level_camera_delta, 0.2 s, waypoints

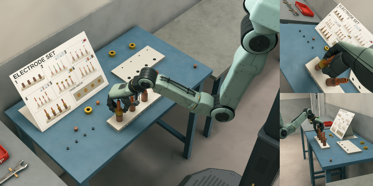R -90 1314 1104, 0 100 0, -93 -1 36, 22, tips 15 35 148, 31 80 150, 7 72 148, -14 51 67. Base. Camera 1402, 0 74 68, 100 0 0

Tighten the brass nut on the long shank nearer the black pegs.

R498499494499501500486t499500500i501500500m499500500r500500500
